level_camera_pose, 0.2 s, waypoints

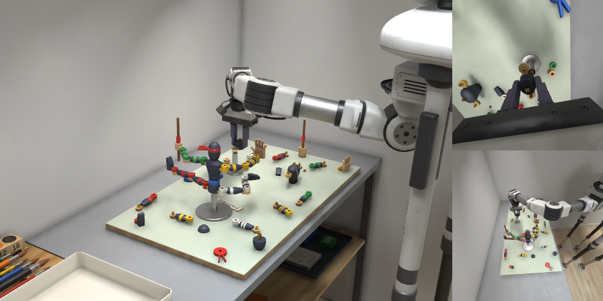R 53 740 1844, 1 100 0, -84 1 54, 31. Base. Camera 866, 0 38 92, 100 -1 0
R513685711501600500416501554031 B500500500

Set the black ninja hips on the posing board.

R511685711501600500416501555000
